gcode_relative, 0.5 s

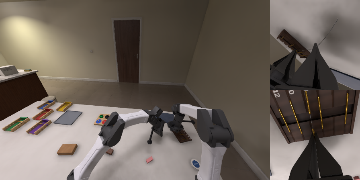R 418 -308 31, -5 10 -99, -96 -29 2, 3. L 371 -172 38, 9 -62 -78, 66 62 -42, 0. Camera -69 5 672, 87 5 -48, 5 -100 0

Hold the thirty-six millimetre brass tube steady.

T1 G91 G1 X1.9 Y-4.0 Z-1.4 A-1.3 B-0.5 C-0.1 S1.8
